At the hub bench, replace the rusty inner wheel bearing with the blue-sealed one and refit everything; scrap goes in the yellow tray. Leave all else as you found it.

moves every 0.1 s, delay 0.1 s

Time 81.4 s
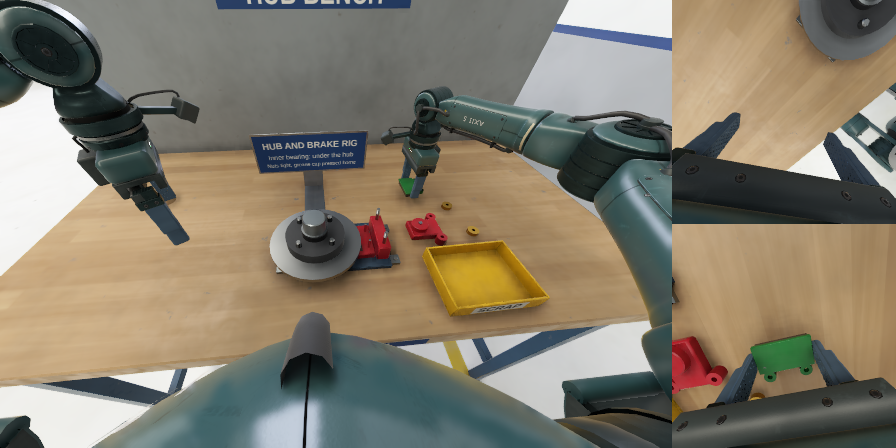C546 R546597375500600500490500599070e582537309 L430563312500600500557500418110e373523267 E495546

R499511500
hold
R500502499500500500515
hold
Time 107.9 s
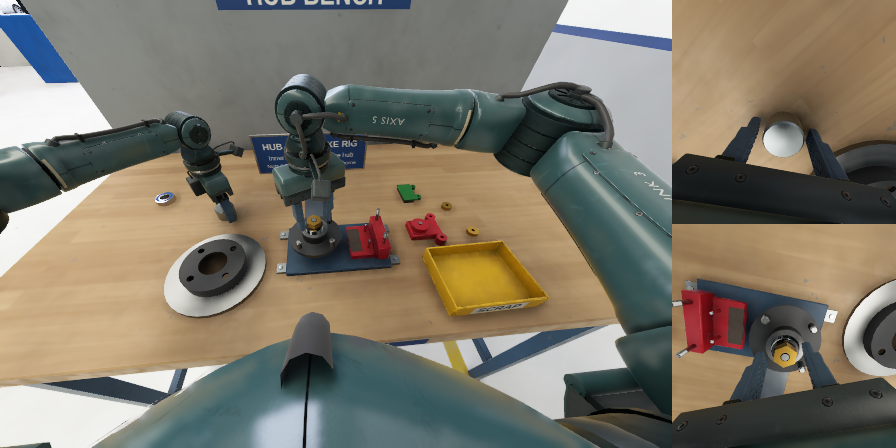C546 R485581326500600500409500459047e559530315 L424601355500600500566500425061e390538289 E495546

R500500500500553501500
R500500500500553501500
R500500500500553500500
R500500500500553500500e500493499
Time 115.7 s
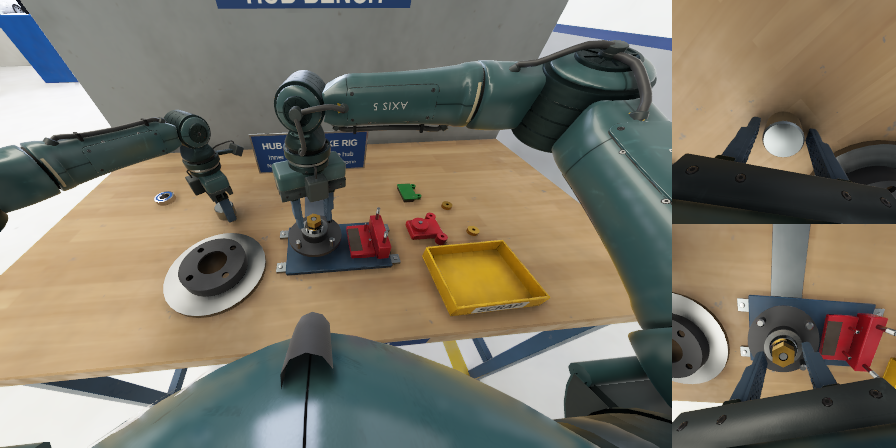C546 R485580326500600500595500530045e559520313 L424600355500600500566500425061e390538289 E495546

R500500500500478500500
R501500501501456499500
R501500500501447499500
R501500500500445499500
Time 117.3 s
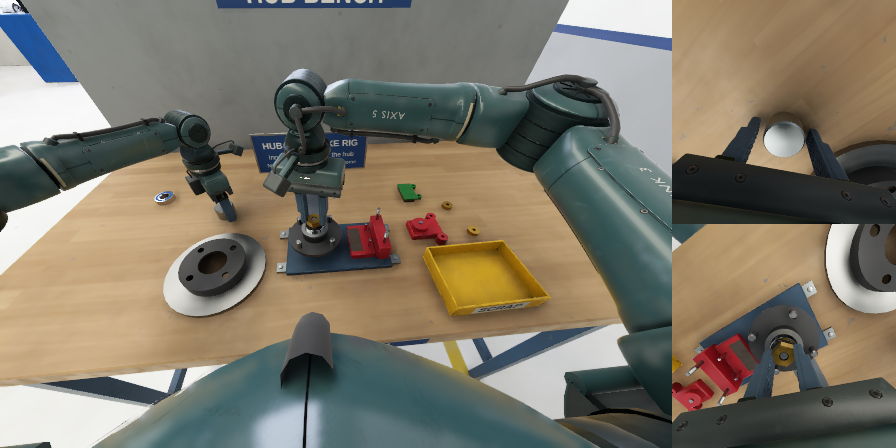C546 R485580326500600499400500508026e559529314 L424600355500600500566500425061e391538289 E495546

R501497500501445500500
R501497500501445500500
R501497500501445500500
R501497500501448501500
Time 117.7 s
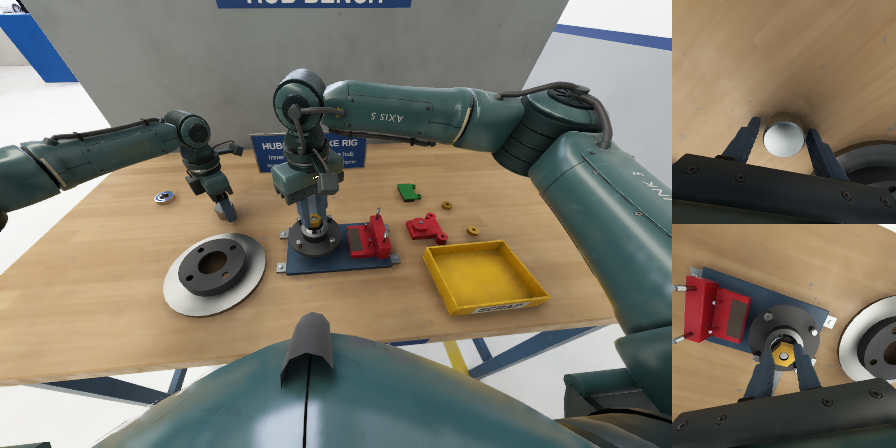C546 R485580326501600499427500431026e559530315 L424600355500600500566500425061e391538289 E495546

R501497500501468501500
R501497500501489501500
hold
hold
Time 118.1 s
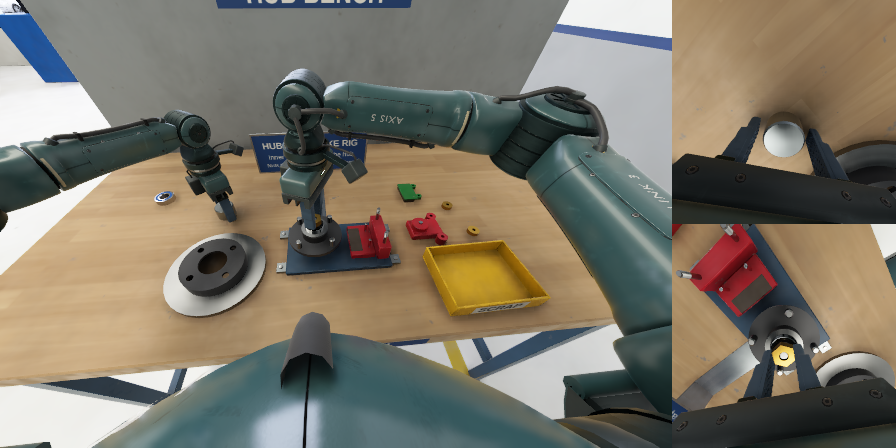C546 R485580326500600499469500405026e559531315 L424600355500600500566500425061e391538289 E495546

R500500500500500500500
hold
hold
hold
R501499500501524501521
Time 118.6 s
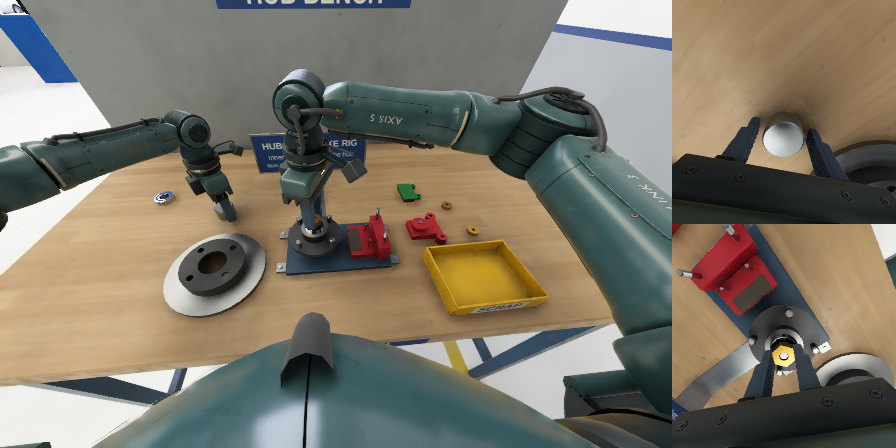C546 R485580326500600499470500405026e558531315 L424600355500600500566500425061e390538289 E495546

R501498500501547501500
R501498500500555501500
R500500500500555500500
R500500500500555500500
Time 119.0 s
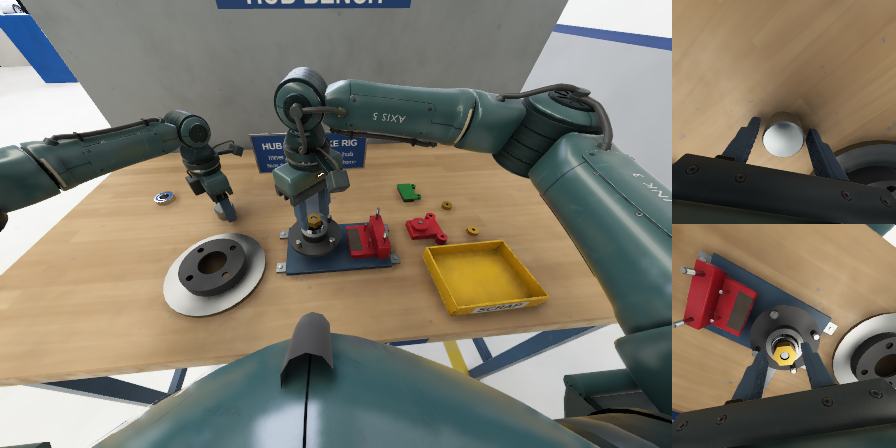C546 R485579326500600500424500435047e559531315 L424600355500600500566500425061e390538289 E495546

R500500499500555501500
R500500500500555501500
R500501500500555501500e501493499
R500501500500555501500
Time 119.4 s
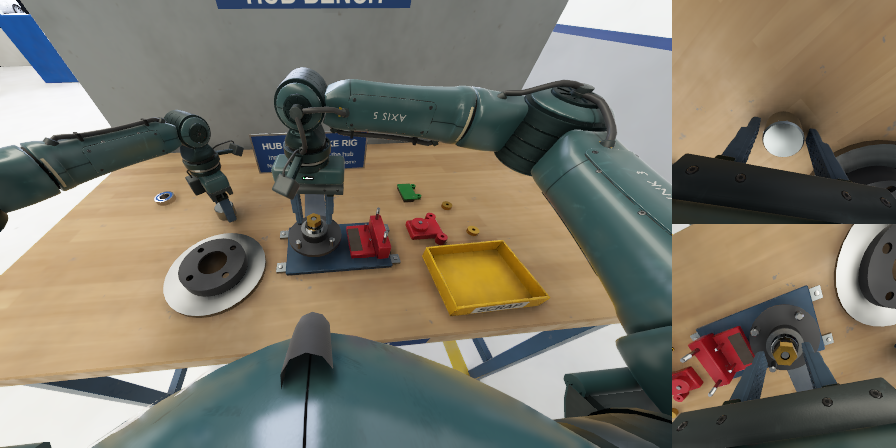C546 R485579326500600500401500514047e559530315 L424600355500600500566500425061e390538289 E495546

R500500500500555501500
R500500500499555501500
R500500500499555500500
R500500500500555500500
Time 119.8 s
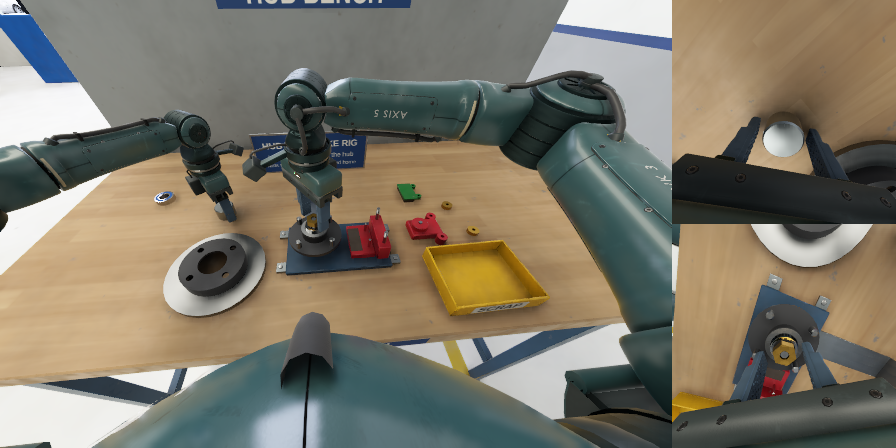C546 R485579326500600500435500576047e560527314 L424600355500600500566500425061e390538289 E495546

R499500500500555500500
R500500500500555501500
R500501500500555501500e500493499
R500501500500555500500
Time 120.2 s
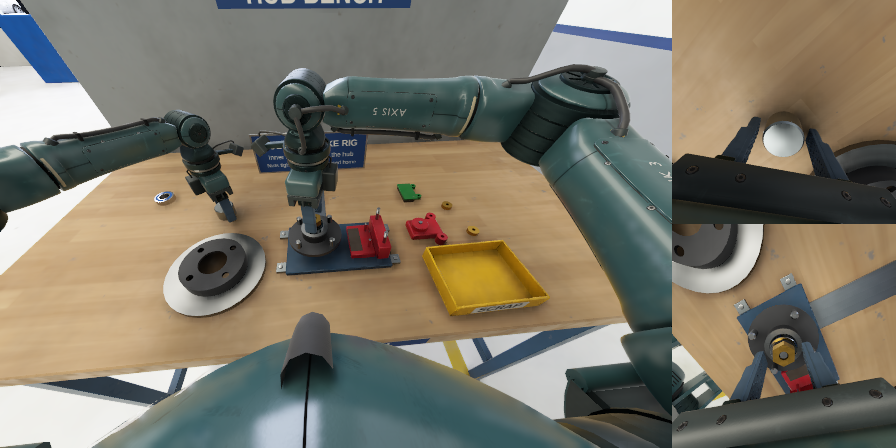C546 R485580326500600500524500597047e559526314 L424600355500600500566500425061e390538289 E495546

R500500500500555500500
R500500500500555501500
R500500500500551501468
R500500500500532500500
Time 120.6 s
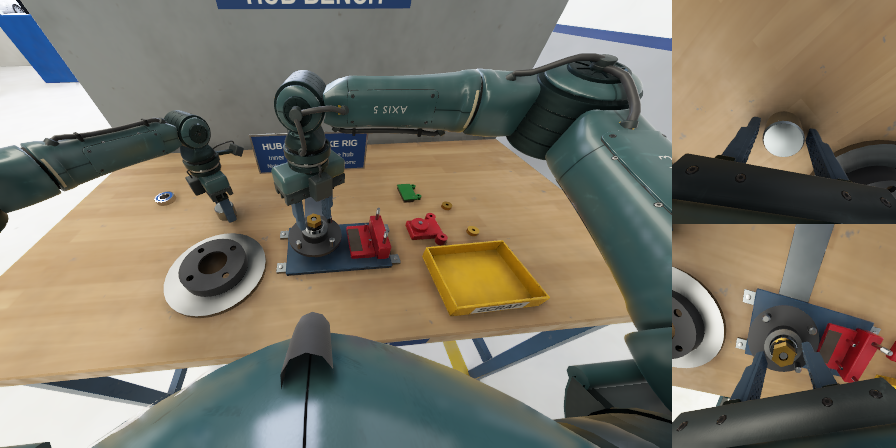C546 R485580326500600500588500547047e559523314 L424601355500600500566500425061e390538289 E495546

R500500500500507500500
R500500500500478500500
R500500500500456500500
R500499500500447499500
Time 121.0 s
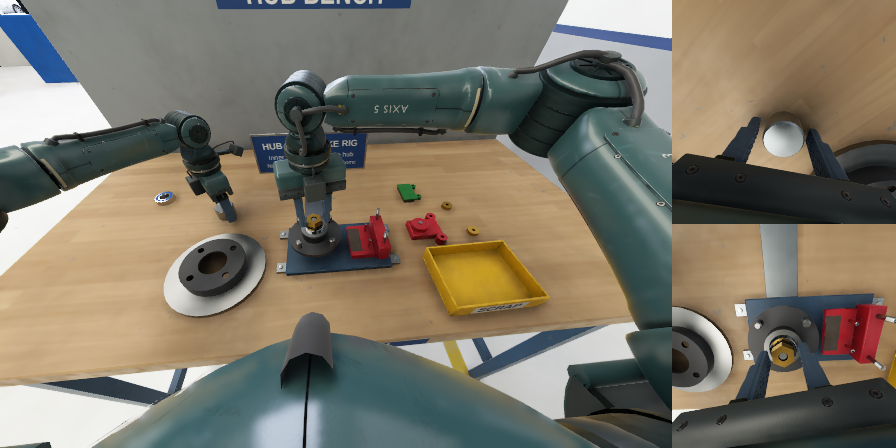C546 R485580326500600500596500528038e559523314 L424601355500600500566500425061e390538289 E495546

R501499501500445499500
R501499500501445499500
R501499500501445499500
R500499500501445499500
